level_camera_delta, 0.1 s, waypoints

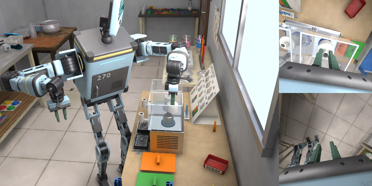R -459 868 1255, 0 100 0, -86 0 -51, 29. L 158 799 1289, -1 100 0, -13 0 -99, 20. Base. Camera 1109, -2 50 87, 100 3 0

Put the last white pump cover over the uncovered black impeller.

R500500500 L485510500500500500480 B500500500
